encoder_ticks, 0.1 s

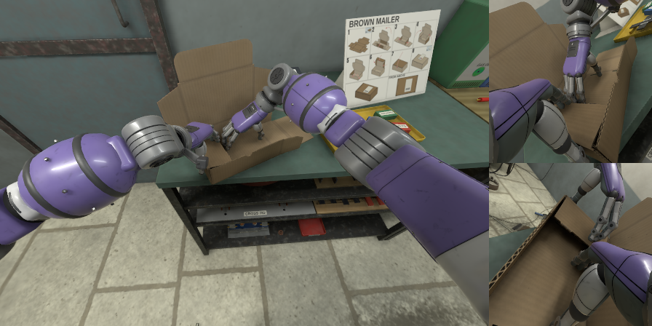R joints 90 12 -53 43 88 -79 -91, 611 -43 15, 16 6 -99, -28 96 1, 96, tips 17 -10 122, 21 106 124, 4 106 125, -13 107 122. L joints 75 42 -63 118 28 -68 50, 520 64 62, 17 -7 -98, -92 35 -19, 93, tips 15 7 124, 21 -101 125, 4 -102 125, -12 -101 122. Torso joints 431. Base. Head -5 51. Camera 159 -6 458, 63 -5 -78, -8 -100 0
3073,2189,1441,2532,3054,1147,1010,96,17,-10,122,21,106,124,4,106,125,-13,107,122,2906,2521,1327,3395,2366,1274,2611,93,15,7,124,21,-101,125,4,-102,125,-12,-101,122,431,0,0,2048,1993,2628

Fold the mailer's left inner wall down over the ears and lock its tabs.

3070,2172,1443,2480,3057,1153,974,96,18,-8,122,21,106,124,4,106,125,-13,107,122,2954,2476,1321,3317,2474,1211,2568,91,15,7,124,21,-101,125,4,-98,126,-12,-101,122,430,0,0,2048,1993,2628
